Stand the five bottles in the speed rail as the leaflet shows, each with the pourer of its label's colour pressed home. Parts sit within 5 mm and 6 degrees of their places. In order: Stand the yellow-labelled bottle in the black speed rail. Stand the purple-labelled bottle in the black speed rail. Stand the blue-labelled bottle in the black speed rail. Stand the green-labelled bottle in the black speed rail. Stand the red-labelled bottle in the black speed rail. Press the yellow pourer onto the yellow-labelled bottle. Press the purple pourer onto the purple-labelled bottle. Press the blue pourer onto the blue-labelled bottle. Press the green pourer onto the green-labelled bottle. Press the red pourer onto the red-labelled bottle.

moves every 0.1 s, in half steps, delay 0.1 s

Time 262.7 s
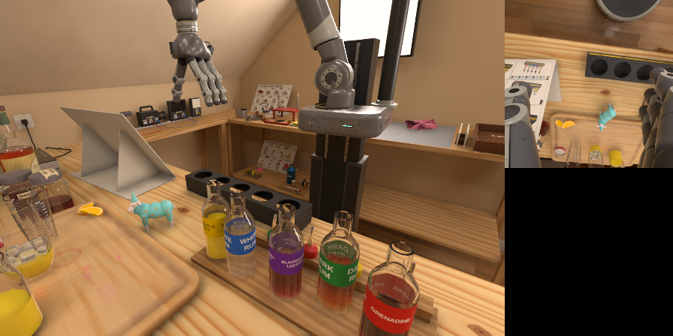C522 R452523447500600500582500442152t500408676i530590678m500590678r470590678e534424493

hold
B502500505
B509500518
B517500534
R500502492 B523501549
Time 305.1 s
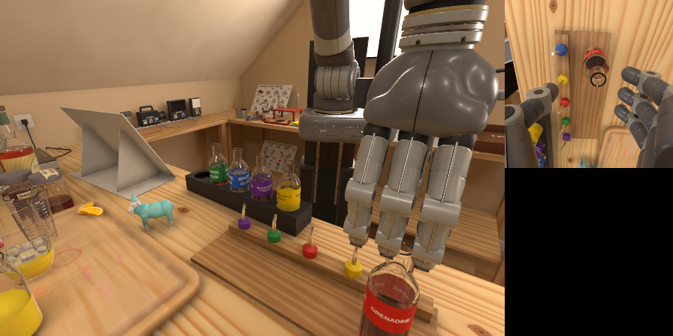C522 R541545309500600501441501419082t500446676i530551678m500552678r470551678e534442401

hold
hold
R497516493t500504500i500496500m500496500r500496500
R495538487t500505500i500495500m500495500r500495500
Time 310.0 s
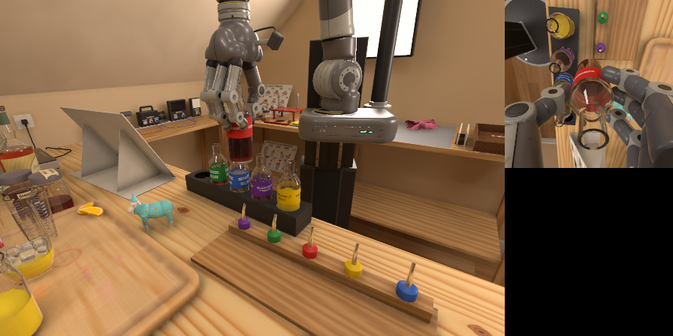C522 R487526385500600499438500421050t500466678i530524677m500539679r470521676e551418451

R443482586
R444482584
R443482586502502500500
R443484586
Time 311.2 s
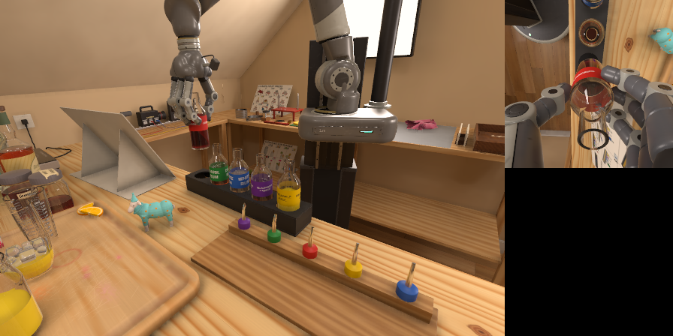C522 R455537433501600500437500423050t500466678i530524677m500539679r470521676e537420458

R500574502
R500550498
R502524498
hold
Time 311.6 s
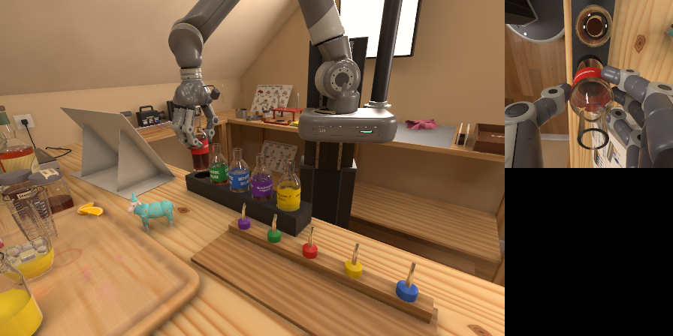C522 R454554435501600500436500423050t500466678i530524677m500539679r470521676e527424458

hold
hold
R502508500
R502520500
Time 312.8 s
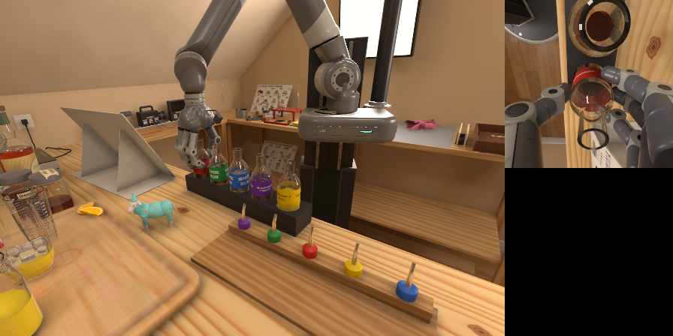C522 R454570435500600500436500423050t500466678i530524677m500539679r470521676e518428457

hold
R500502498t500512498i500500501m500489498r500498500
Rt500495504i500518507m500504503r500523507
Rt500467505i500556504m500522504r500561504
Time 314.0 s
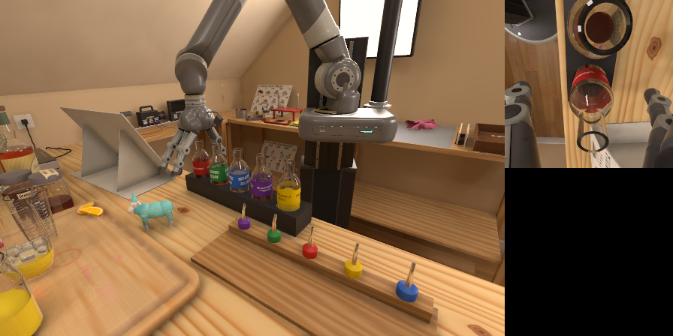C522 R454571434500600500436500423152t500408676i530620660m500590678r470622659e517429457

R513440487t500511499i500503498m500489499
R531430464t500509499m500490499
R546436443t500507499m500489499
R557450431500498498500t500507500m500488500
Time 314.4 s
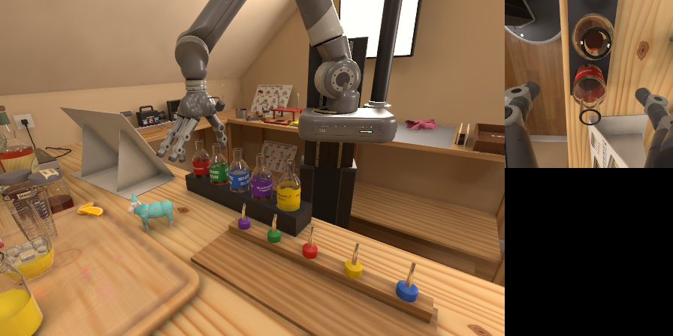C522 R458559431499600500436499423132t500420676i530625656m500576678r470625657e527424456

R562464426t500507500m500488500
R565472423t500507500m500487500
R567478421500498500500t500508499m500487500
R570482420t500508499m500487500
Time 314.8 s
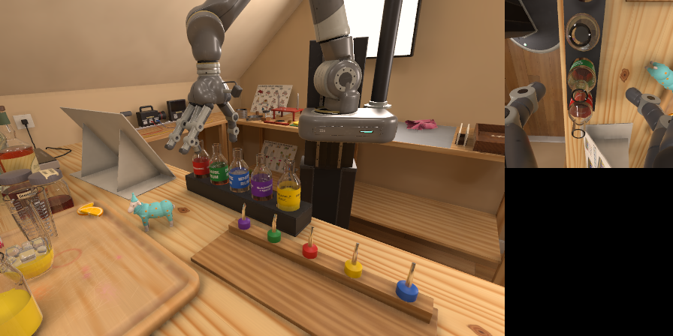C522 R473549412499600500437500422106t500429676i530625657m500559678r470625657e542419452

R568486419t500508500m500488501
R566488419498498498500t500509500m500495500
R568490419t500510500m500495500
R568492419500498498500t500510500m500496500
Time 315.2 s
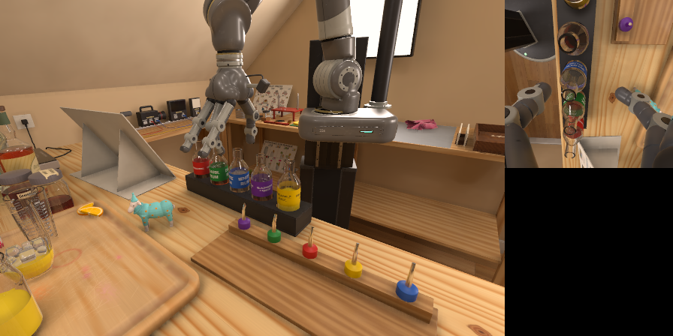C522 R486546396499600500438500421087t500437676i530625657m500547678r470625657e546419450

R568494419t500510500
R568496417498498500500t500510500m500498500e491504484
R568498419498498500500t500502500m500495499r500499501
R567500421t500507499i500497503m500486497r500496503
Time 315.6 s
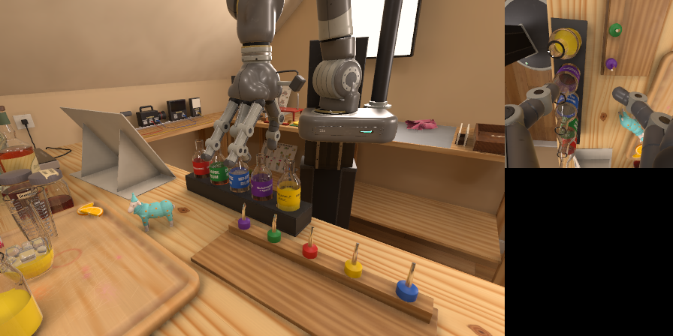C522 R502545378499600501439500421072t500449676i530625657m500544678r470625657e546419446

R568504417498498500500t500501500i500500499m500499500r500499500
R568506417t500508500i500499501m500495500r500499501
R568510419498498498500t500502500i500502498m500508501r500503498
R567516421m500506501
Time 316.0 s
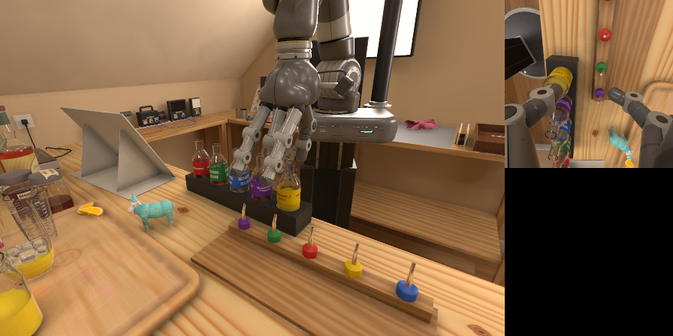C522 R517545359499600500440500420061t500453676i530623658m500537677r470623658e542421438

R567524421498498500500
R564534424i500502498
R558548433e477536431
R548564443i500504496
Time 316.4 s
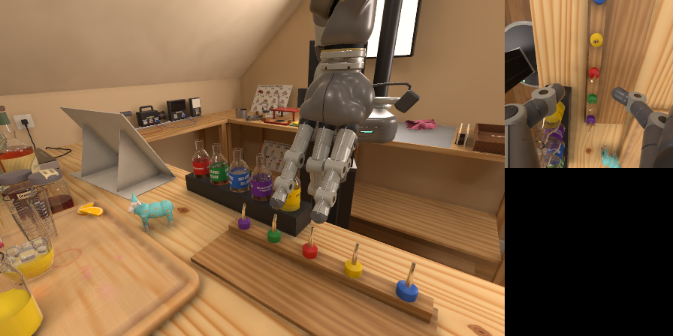C522 R532551342500600501441501420065t500454676i530622660m500543678r470624658e537427424

R534568461r500501499
R517558479
R505538495
hold
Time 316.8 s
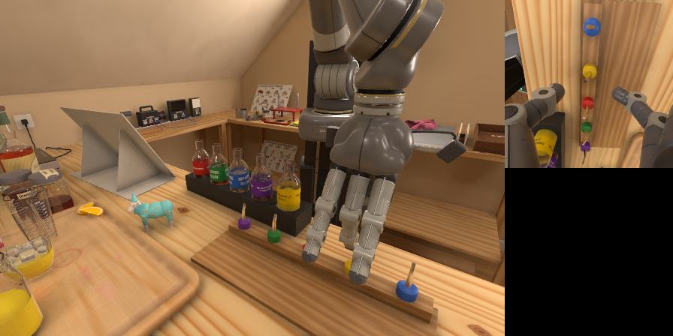C522 R540565332500600501441501420066t500454676i530622659m500543678r470623658e534435410

R498502502r500502498
hold
hold
R498522500t500508500i500503497m500491500r500502498
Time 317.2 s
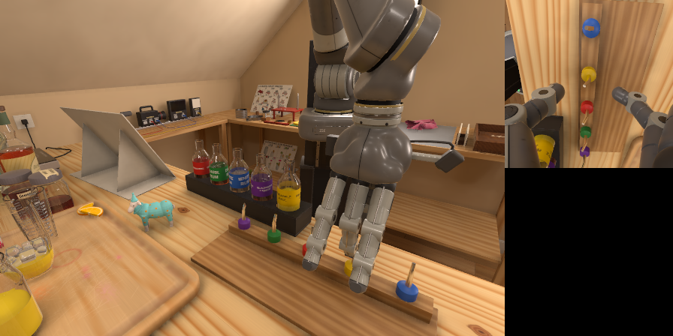C522 R540567332500600500441500419066t500454676i530622659m500543678r470623659e533436409

R498546500t500512500m500488500
R500562500t500512501m500488500r500502498
R500564500t500512500i500503497m500487499
R500552500t500512500m500487500
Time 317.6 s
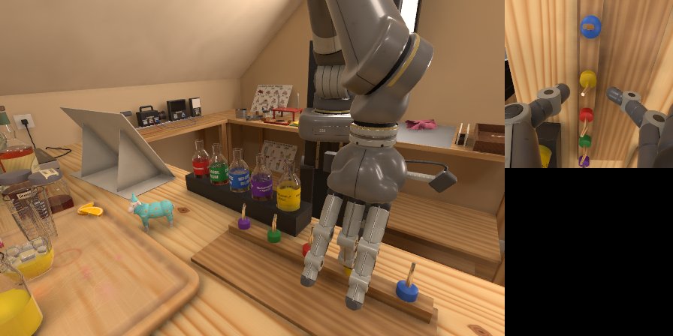C522 R540575332500600500441500420046t500463676i530621660m500533678r470622659e532440405

R500536500t500512500m500488500
R500518500t500512500m500495500
Rt500501500
Rt500506497i500502498m500487495r500501499
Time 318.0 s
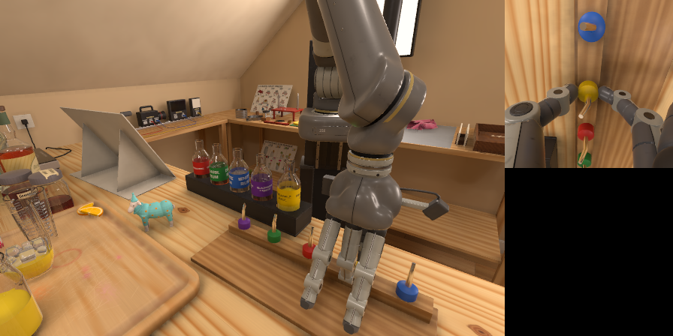C522 R540584332500600500441500419024t500475676i530621661m500522679r470622659e531444400

Rt500512494i500499501m500474489r500497502
Rt500519492i500495504m500468485r500494505
Ri500493505m500470486r500492506
R500496500i500492506r500494504
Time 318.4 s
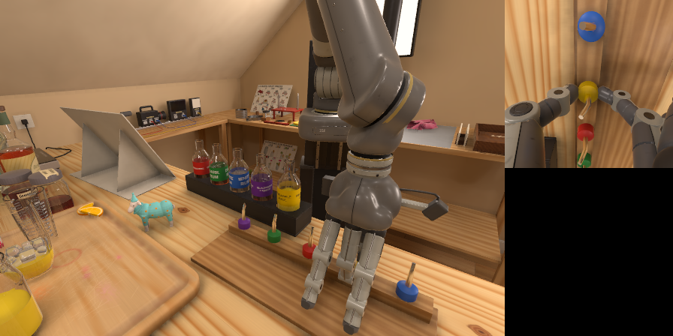C522 R540584332500600500441500419022t500475675i530617664m500521678r470615665e531444400

R500478500i500492505r500496503e497492514
R500454502i500492505r500499500
R494438515
R487432530i500493504r500501499
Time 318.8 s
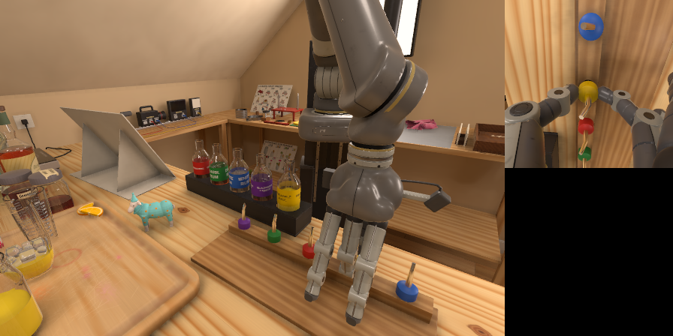C522 R540579332500600500441500420022t500475675i530608670m500521678r470607671e531442404

R476434552i500494503r500495503
R468434569502502500500i500495503r500493504
R466436578i500496502
R465440580502504498500
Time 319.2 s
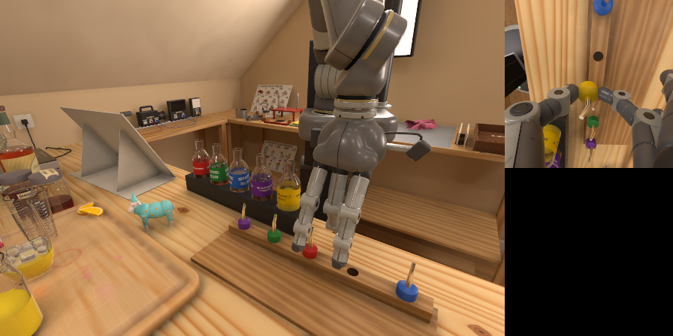C522 R535564343500600499440499420022t500475675i530601674m500521678r470604672e534431419

R465444580502504498500r500496502
R463444582502504498500i500498501
R463444582
R463446582502504500500
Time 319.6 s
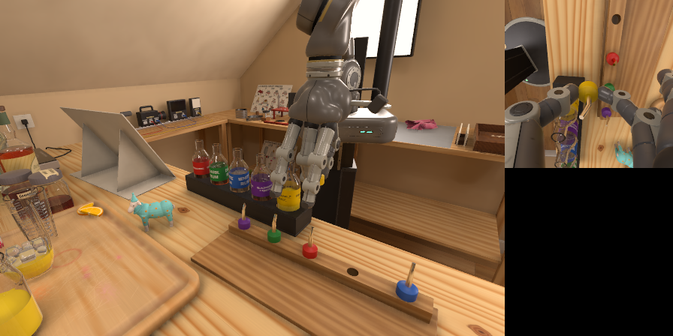C522 R526549363500600499438499422022t500475675i530598675m500521678r470599675e548419442

R464454578i500498500r500498501
R469464571
R478486552i500498500
R485506529
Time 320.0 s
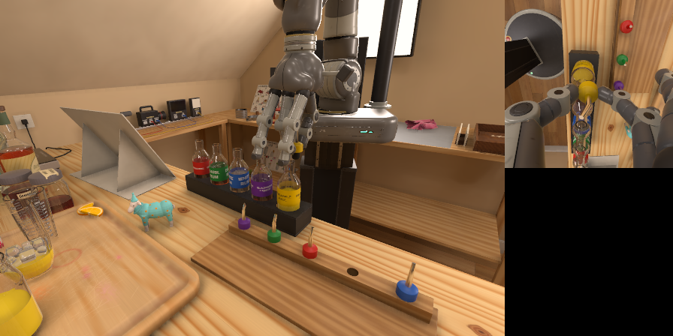C522 R519540380499600499437499423022t500475675i530595676m500521678r470597676e562417452

R491510512
R498504502
hold
hold
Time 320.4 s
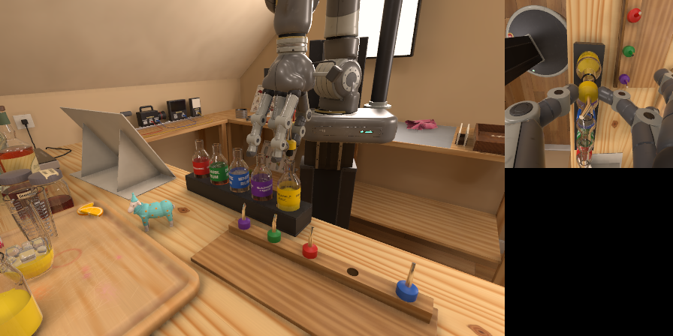C522 R517541382500600500437500423022t500475675i530594676m500521678r470597676e561417452

R498512498
R497526497
R498530498
R500528500
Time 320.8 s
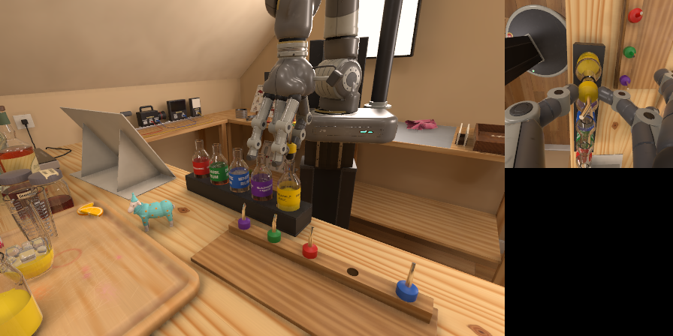C522 R517544382500600500437500423022t500475675i530594676m500521678r470597676e558417450

R502524502
R500520500500500500500
R500518500
R500520500
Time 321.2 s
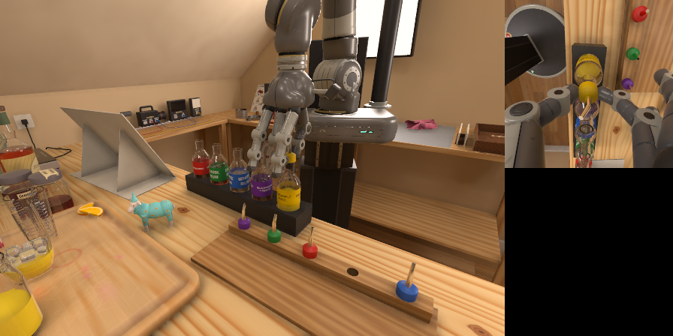C522 R517549382500600500437500423022t500475675i530594676m500520677r470597676e555418448

hold
R500518500
hold
hold
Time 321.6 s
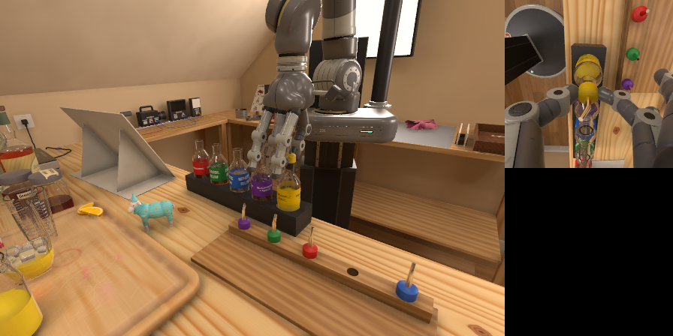C522 R517550382500600500437500423022t500475675i530594676m500520676r470597676e554418448

R500510500t500510497m500485495
R500502500t500500501m500499500
R500500500t500499500m500501500
R500500500t500498500m500502500
R500498500t500497500m500503500
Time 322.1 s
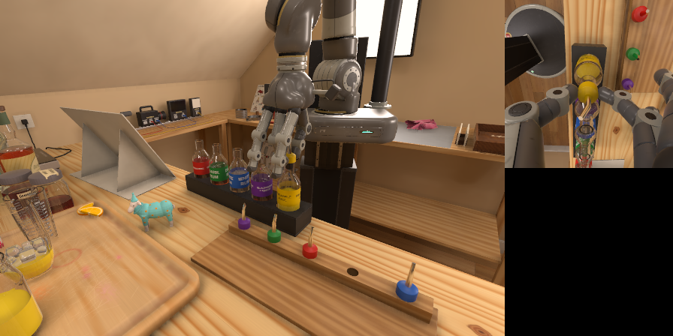C522 R517549382500600500437500423026t500473675i530594676m500523677r470597676e555418448

R500492500t500491500i500509496m500509500r500508496
R500472500t500481500i500516492m500519500r500516491
R498450500t500484501i500521488m500518501r500516490
R494432499500502500500i500519488r500513491
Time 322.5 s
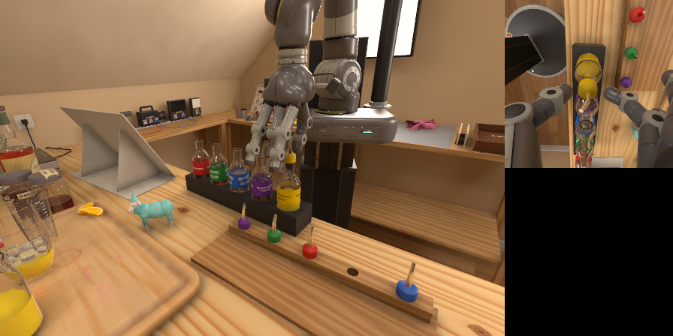C522 R517545382500600500437500422050t500462675i530606671m500535677r470608670e557417450

R489424495500504500500i500514490r500510492
R474440488500514498500t500498500i500508493r500511491
R459464480502526498500i500504496
R454486477502532498500i500503497
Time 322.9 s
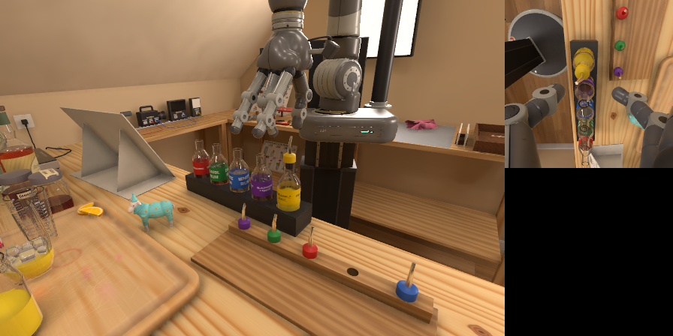C522 R512530379500600500429500430065t500455676i530620661m500543678r470623659e561417452

R459500480500534500500i500503497
R467506484500534500500i500503497r500501499
R467510482500534500500i500503497
R464516479500534502500i500503497
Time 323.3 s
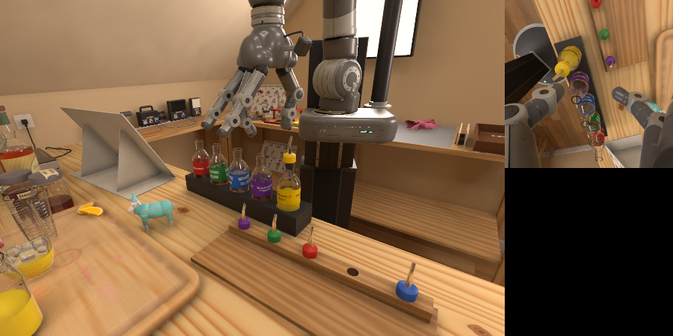C522 R505531376501600500414501449065t500454676i530619662m500543678r470624657e555418449

R463524481500534502500i500503497e453510483
R463540481500532500500i500506495
R459556482500528500500i500507494
R465576482498520502500i500508493
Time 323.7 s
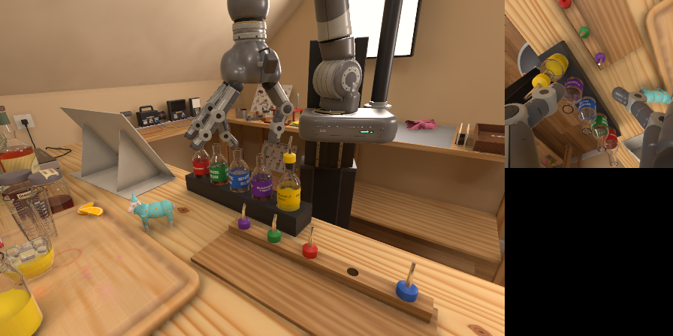C522 R496538371501600501404501472065t500454676i530620661m500543678r470625657e543420445

R473590486498510502500i500503497
R483592492
R491588494
R496570499
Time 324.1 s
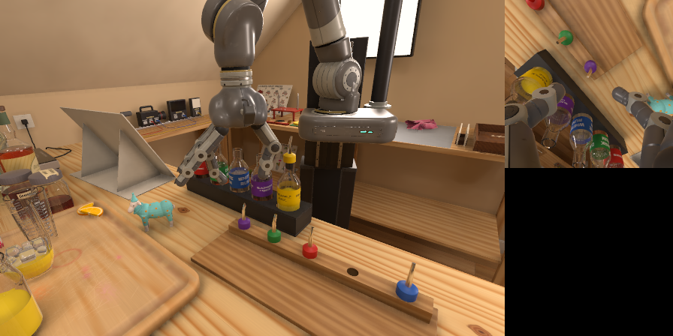C522 R490557368501600501402501480065t500454676i530624657m500543678r470625657e529426437

R500548500
R500524500
hold
hold
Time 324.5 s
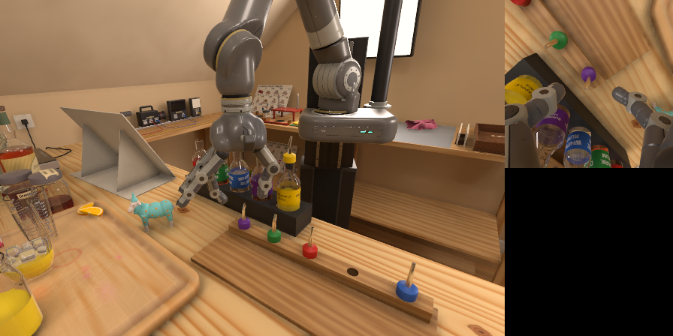C522 R490567368501600500402501479065t500454676i530624657m500543678r470625657e523430432

hold
hold
R502522500t500504500m500496500
R502544502t500512500m500488500e474518486
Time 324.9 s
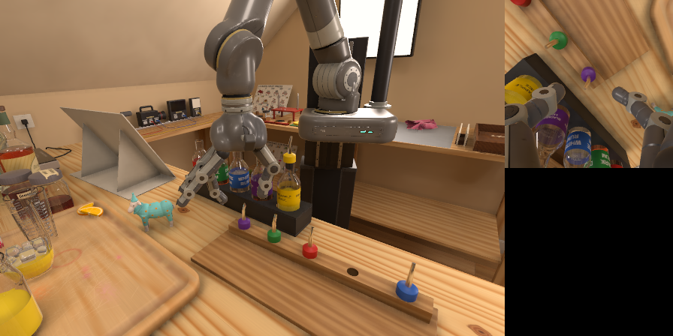C522 R490567368500600500402500479065t500454676i530625657m500543678r470625657e523430432

R500560500t500512500m500488500e466526480
R498564500t500512500m500488500
R500552500t500513500m500488500
R500534502t500513500m500488500
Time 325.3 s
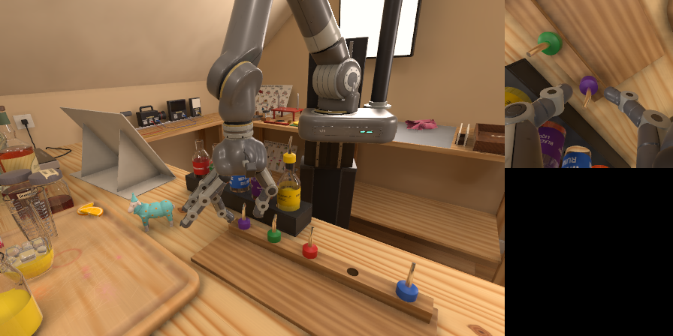C522 R490581368501600500402501479036t500469676i530625657m500528678r470625657e516436426

R502516502t500513500m500488500
Rt500506498i500498501m500492497r500498502
Rt500512495i500493506m500482493r500493506
Rt500518492i500493506m500472487r500493506
